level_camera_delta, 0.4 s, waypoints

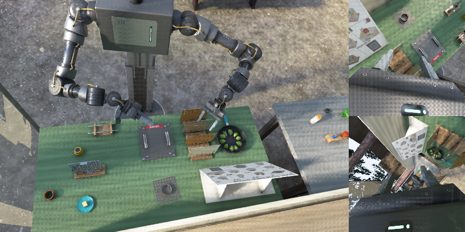R 1 1057 533, 86 39 -34, -9 76 64, 70. L 300 1141 581, -36 82 -44, -78 0 63, 70. Base. Camera 1460, 10 87 47, 99 -11 0

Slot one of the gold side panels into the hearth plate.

R496518506468484528500 B500500500
